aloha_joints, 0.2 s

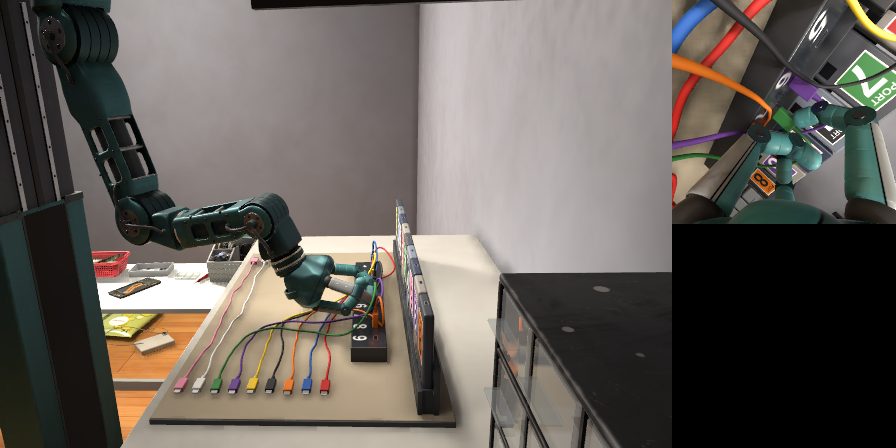R joints 12 12 91 7 -79 -23, 619 -49 55, 90 15 -42, 40 12 91, 26, tips 0 30 107, 17 10 137, -13 8 137. Torso joints 731. Base. Camera 759 -858 436, -23 93 -27, 97 24 -3
[0.202, 0.214, 1.585, 0.122, -1.372, -0.396, 0.18, 0.000, 0.030, 0.107, 0.017, 0.010, 0.137, -0.013, 0.008, 0.137, 0.731, 0.000, 0.000, 0.000]

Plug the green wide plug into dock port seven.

[0.196, 0.223, 1.557, 0.107, -1.375, -0.393, 0.08, 0.000, 0.030, 0.107, -0.003, -0.002, 0.121, 0.006, -0.003, 0.120, 0.730, 0.000, 0.000, 0.000]
